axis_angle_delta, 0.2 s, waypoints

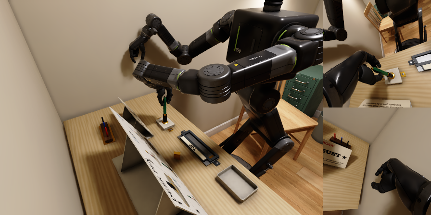R 508 -327 268, 0 0 -100, 100 0 0, 12, tips 15 28 125, 15 65 125, 6 44 75, -10 40 66, -21 39 59. L 423 -47 145, -1 -1 -100, 83 56 -1, 18, tips 15 -30 125, 24 -64 126, 6 -64 125, -10 -40 66, -21 -39 59. Base. Camera 595 685 633, -17 -80 -57, -97 23 -3

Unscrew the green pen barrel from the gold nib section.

right position: 0.0 0.0 0.0; gripper: 1.1; thumb: -0.1 0.0 -0.1; index: 0.0 0.0 0.0; middle: 0.0 0.0 0.0; ring: 0.0 0.0 0.1; little: 0.0 0.0 0.0
left position: 0.1 -0.1 0.0; rotation: 0.01 -0.01 -1.00 31.0; gripper: 1.2; thumb: 0.0 -0.5 0.0; index: 0.0 0.5 0.0; middle: 0.0 0.5 0.0; ring: 0.0 0.0 -0.1; little: 0.0 0.0 0.0
base: 0.0 0.0 0.0
